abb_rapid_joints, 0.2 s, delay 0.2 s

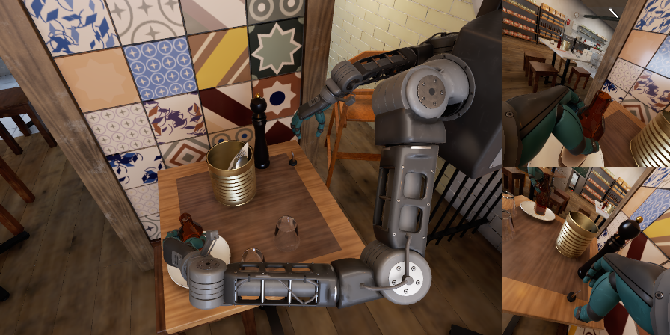R joints 70 -1 -90 91 -126 57 -152, 386 243 147, 0 0 -100, 36 93 0, 48, tips 15 15 124, 21 78 125, 4 78 125, -13 79 122. L joints -40 17 76 91 97 -62 0, 163 716 129, 70 -40 -59, -49 -87 0, 50, tips 15 -13 125, 21 -76 125, 4 -79 125, -13 -78 121. Torso joints 336. Base. Camera -319 692 764, 70 -23 -68, -37 -93 -7
T_ROB_R: MoveAbsJ [70.2,-1.0,-90.2,90.9,-126.1,56.9,-152.1], vmax, fine, tool0;
T_ROB_R: g_MoveTo 48.1;
T_ROB_R: Set_thumb [15.0,15.1,124.5];
T_ROB_R: Set_index [20.8,78.2,125.2];
T_ROB_R: Set_middle [3.6,78.2,125.4];
T_ROB_R: Set_ring [-12.7,79.3,121.8];
T_ROB_L: MoveAbsJ [-40.0,17.2,76.4,91.4,97.1,-61.5,-0.4], vmax, fine, tool0;
T_ROB_L: g_MoveTo 49.9;
T_ROB_L: Set_thumb [15.3,-12.6,124.7];
T_ROB_L: Set_index [20.9,-76.1,125.0];
T_ROB_L: Set_middle [3.8,-78.9,125.2];
T_ROB_L: Set_ring [-12.8,-77.7,121.2];
Set_torso [336.5];
Set_base [0.0,0.0,0.0];

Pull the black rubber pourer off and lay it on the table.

T_ROB_R: MoveAbsJ [71.8,1.7,-89.2,95.5,-124.7,58.9,-151.1], vmax, fine, tool0;
T_ROB_R: g_MoveTo 48.2;
T_ROB_R: Set_thumb [15.1,14.8,124.4];
T_ROB_R: Set_index [20.9,79.0,125.4];
T_ROB_R: Set_middle [3.8,78.7,125.0];
T_ROB_R: Set_ring [-12.8,79.8,121.5];
T_ROB_L: MoveAbsJ [-40.0,17.1,76.4,91.4,97.1,-61.5,-0.3], vmax, fine, tool0;
T_ROB_L: g_MoveTo 35.5;
T_ROB_L: Set_thumb [18.0,-59.3,108.7];
T_ROB_L: Set_index [19.8,-49.4,117.6];
T_ROB_L: Set_middle [3.9,-63.1,121.2];
T_ROB_L: Set_ring [-12.0,-72.0,120.4];
Set_base [-0.2,0.0,0.0];
